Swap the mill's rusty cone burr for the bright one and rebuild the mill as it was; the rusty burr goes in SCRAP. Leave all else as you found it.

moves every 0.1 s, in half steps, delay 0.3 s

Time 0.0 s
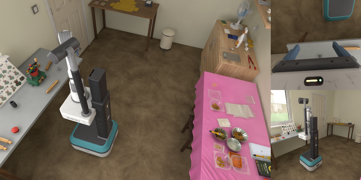C550 R364806599500600500473500404110e386694526

hold
B504500500
B514500500
B525500500
B530500500
B526500500
B515500500
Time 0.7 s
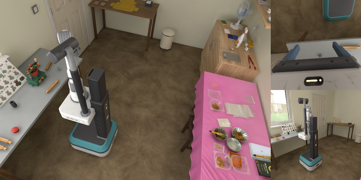C550 R360805600500600500473500404110e384694526

hold
hold
hold
hold
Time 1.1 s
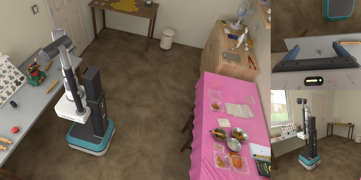C550 R351806602500600500473500404110e374694529

hold
hold
hold
R493480498500500500460
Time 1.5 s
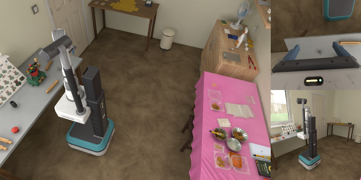C550 R351806602500600500473500404110e374694529

R484460495500500500460
R458446484500500500460
R431444474500500500460
R411450467500500500460
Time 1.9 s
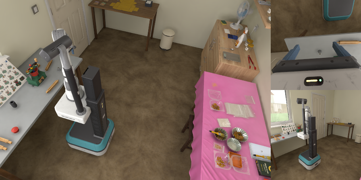C550 R351803602500600500473500404107e374693528

R403460463498500501460
R400470462498500501460
R397478462500500500466
R394484461
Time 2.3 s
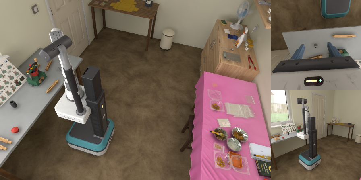C550 R336792596500600501473501404071e372691522

R394488461
R395492463498500501500
R397496462
R396498460
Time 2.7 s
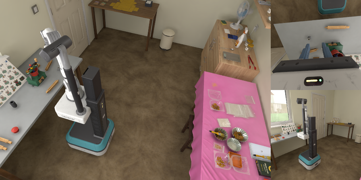C550 R314787588500600501473501404035e367692520

R396500460
R394504461
R395510463
R397516462
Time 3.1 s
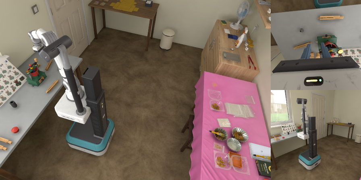C550 R292786579500600500473500404032e358694521

R404522464
R427528472
R453530483
R478518491
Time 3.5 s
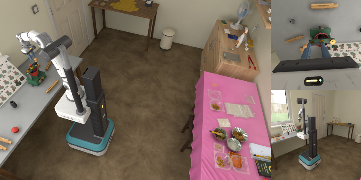C550 R270789571500600500473500404032e345699523

R493506498
hold
hold
hold
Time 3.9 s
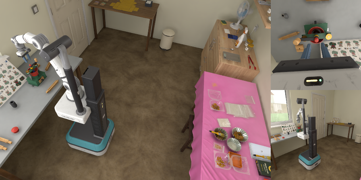C550 R261794567500600500473500404032e337703524

R500522497
R499546496
R498560497
R500558500
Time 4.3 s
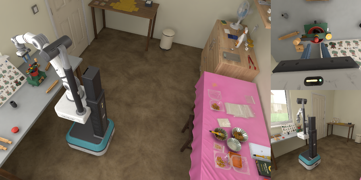C550 R261794567500600500473500404032e337703524

R502544499
R502528499
R500512500
hold
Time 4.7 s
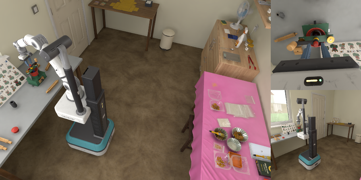C550 R261806567500600500473500404032e334706525

hold
R500500500500500500468
hold
hold
R502498499
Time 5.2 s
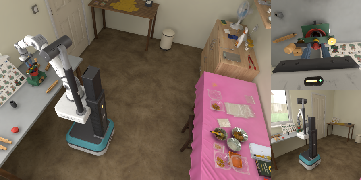C550 R261809567500600500473500404032e333707526

hold
hold
R500498500
hold
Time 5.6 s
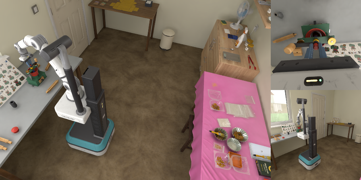C550 R261809567500600500473500404017e333707526

hold
hold
hold
R500496500
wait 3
R500488500
R500478500
R502474499
R502472499
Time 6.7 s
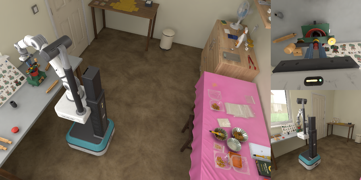C550 R261808567500600500473500404017e333707526

R502472499
R502476496
R503470478
R508464454
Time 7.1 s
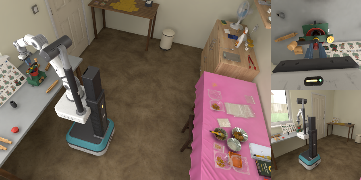C550 R261803567500600500473500404017e334705525

R514476422
R519496401
R520520393
R519540399
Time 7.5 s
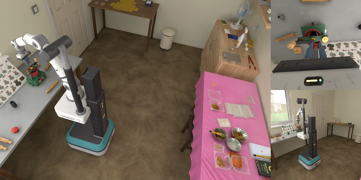C550 R262797560500600500473500404017e337702522

R517558408
R515572416
R514584428500500500500
R512592439
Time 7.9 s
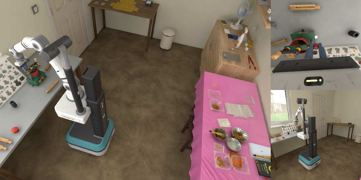C550 R266802538500600500473500404017e343698512

R510600450
R507604460
R506608471
R503608478
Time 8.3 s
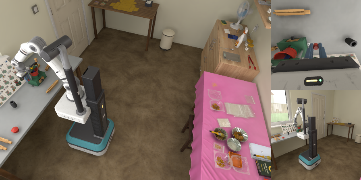C550 R269820524500600501473501404017e338699508

R503608488
R502604493
R500582497500500500500
R499556498
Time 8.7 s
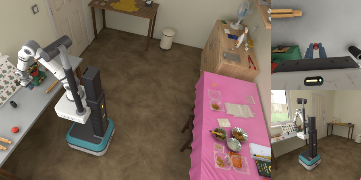C550 R270844518500600500473500404017e325707508

R500534500
R500522500
R500512500
hold
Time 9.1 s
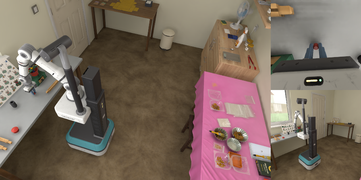C550 R270860517500600500473500404017e313718510

hold
R500502500500500500515
hold
hold
R500500500
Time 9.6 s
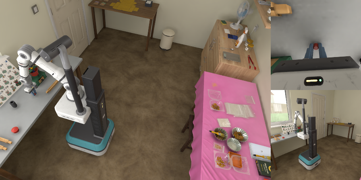C550 R270862517500600500473500404017e311720510

hold
hold
hold
hold
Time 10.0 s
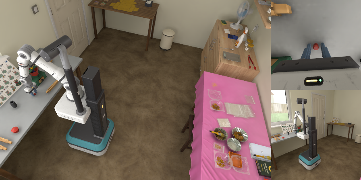C550 R270862517500600500473500404032e311720510

R500478500
R501452502500500500503
R502420503500502500500
R499400506500506500500
R497390512500512500500
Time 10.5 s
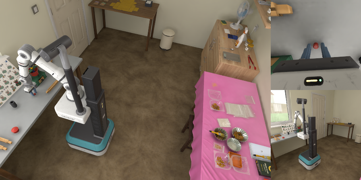C550 R270859517500600500473500404032e312719510

R498390521499516498500
R497392532499524498500
R495396541499532498500
R492402550500542497500
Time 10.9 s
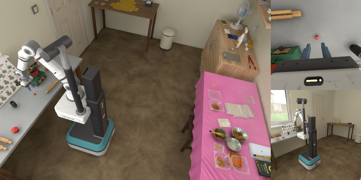C550 R270838519500600500467500405035e325707508

R491408562500550497500
R489416573499560498500
R489426583500568500500
R488440591500574500500
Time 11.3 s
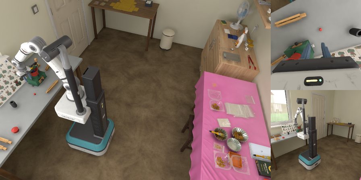C550 R269816528501600500444500417035e337700509

R487454600499580498500
R486470605499586498500
R485486608499586498500
R486514602500582500500
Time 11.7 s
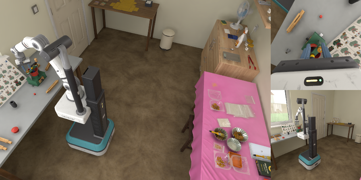C550 R266801546501600498411500455035e341699514

R488540588498572501500
R492556553500544500500
R497558520
R500546500
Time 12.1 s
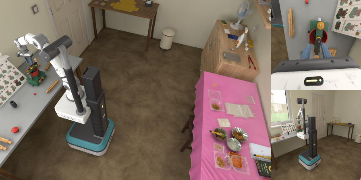C550 R263801568500600496401500514035e337704525

R502530496501500502465
R502512499
hold
hold
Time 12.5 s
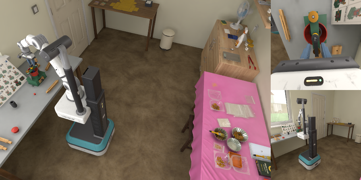C550 R262812573499600496404501527035e332709531

hold
hold
hold
hold
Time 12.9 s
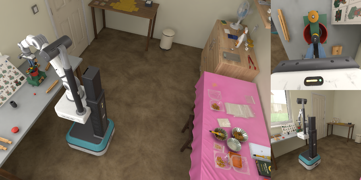C550 R263813573499600496404500527013e332709531

R500478500
R502454503
R513432518
R529432536
R547460560502500499500
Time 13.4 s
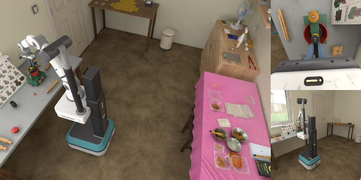C550 R263811573499600496404500527013e332709530

R560498575503500498500
R561536579
R558560574
R551578562504500499500
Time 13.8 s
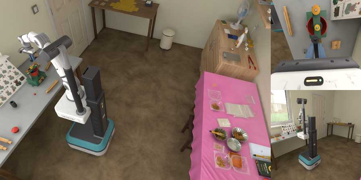C550 R268799580499600497404500527013e338705531

R542590551
R533598541
R525604534502500499500
R519608526
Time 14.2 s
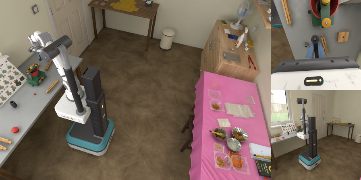C550 R280810596500600498404500527013e340708539

R515610516
R510612510
R505608506
R502590503
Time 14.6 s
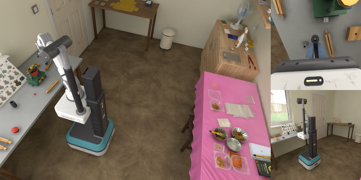C550 R286832603500600499404500527013e336717549

R501568502
R502544499
R502528499
R500512500
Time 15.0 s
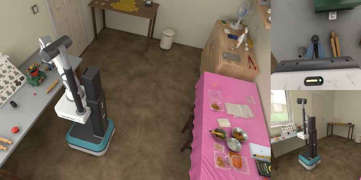C550 R287855605500600500404501527013e330729557

hold
hold
R500502500500500500521
hold
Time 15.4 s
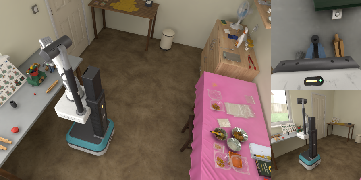C550 R287861605500600500404500527013e328733560

hold
hold
hold
hold
hold
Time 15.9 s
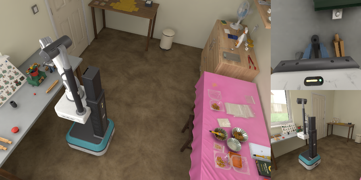C550 R287862605500600500404500527030e328733560

hold
R500478500
R499454498500498500503
R500424497
R499404496500496500500
R494394492500490500500
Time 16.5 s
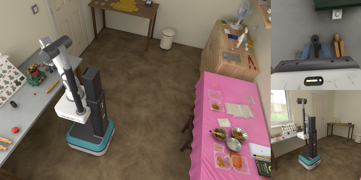C550 R287860605500600500404500527034e328732559

R490392487500484500500
R486394481500476500500
R482396476500470500500
R476400468500462500500
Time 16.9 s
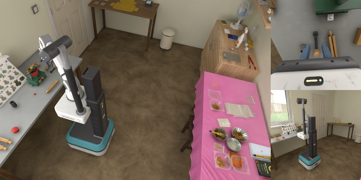C550 R287842604500600500403500523037e334721553

R470404460499452498500
R465412449499440498500
R459422441500430500500
R452434431500418500500
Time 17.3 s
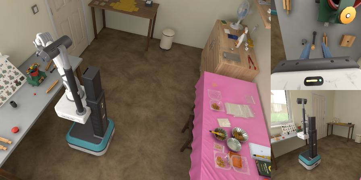C550 R283820599500600501400500502037e338711543

R447448425497410500500
R442470418497404500500
R440492420500404500500
R452528431500418500500
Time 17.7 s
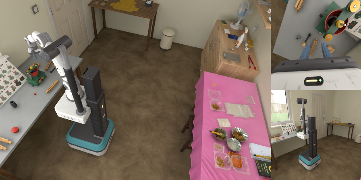C550 R275803586500600501412500453037e340705533

R466560451500440500500
R482570476497468500500
R494560492
R500542500
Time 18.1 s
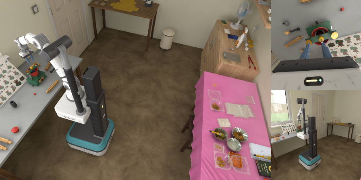C550 R263801570500600501460501409037e336705526

R503528500501500502463
hold
R500502500
hold
